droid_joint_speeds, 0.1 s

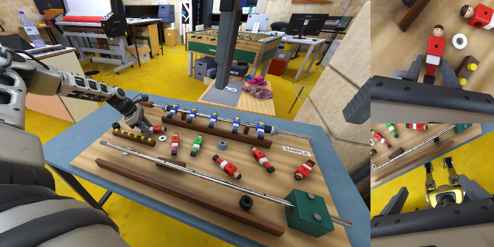R joints 139 8 -88 90 -41 97 -94, 277 37 417, 0 0 -100, 0 -100 0, 110. L joints -63 109 23 77 150 -43 -85, 448 461 36, 31 -39 -87, -79 -61 0, 41. Torso joints 397. Base. Head 33 39. Camera 112 46 481, 65 42 -63, 54 -84 0

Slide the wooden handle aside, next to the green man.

[0.00, 0.01, 0.00, 0.01, 0.00, 0.00, 0.01, 0.00, 0.46, -0.08, -0.20, 0.14, -0.25, -0.14, 0.25, 0.63, 0.000, 0.000, 0.000, 0.00, 0.00, 0.00]
